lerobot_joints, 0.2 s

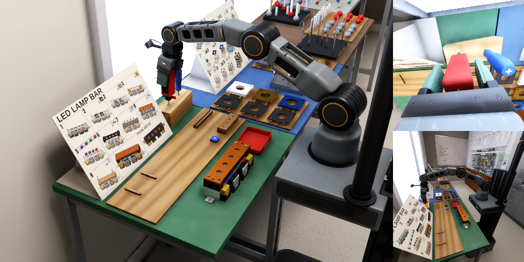R joints 7 58 48 2 62 -12, 714 -71 187, 21 1 -98, 7 -100 1, 64. Torso joints 586. Base. Camera -155 1264 1029, 40 -72 -56, -87 -48 0
{"j1.pos": 6.7, "j2.pos": 58.0, "j3.pos": 47.5, "j4.pos": 2.2, "j5.pos": 62.3, "j6.pos": -11.9, "grip.pos": 68, "t1.pos": 586.1, "forward.pos": 0.0, "left.pos": 0.0, "turn_left.pos": 0.0}

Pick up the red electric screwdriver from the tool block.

{"j1.pos": 6.7, "j2.pos": 58.0, "j3.pos": 47.5, "j4.pos": 2.2, "j5.pos": 62.3, "j6.pos": -11.9, "grip.pos": 26, "t1.pos": 586.0, "forward.pos": 0.2, "left.pos": 0.0, "turn_left.pos": 0.0}
